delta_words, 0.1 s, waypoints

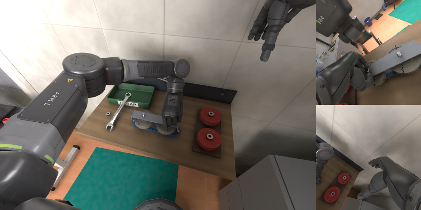R 247 151 341, 0 100 0, 24 0 97, 96, tips 15 -12 123, 21 106 124, 4 106 125, -13 107 122, -28 104 102. L 31 477 346, 0 100 0, 21 0 98, 7, tips 18 -30 107, 18 -60 108, 7 -43 74, -10 -40 66, -21 -39 60. Base. Head 14 46. Camera 1415, -2 73 68, 100 2 0

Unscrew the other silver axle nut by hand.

R right 0 tipaway 0 L right 0 tipaway 0 close 7t500496497i501504497m500500497r500500497l501500497 B500500500
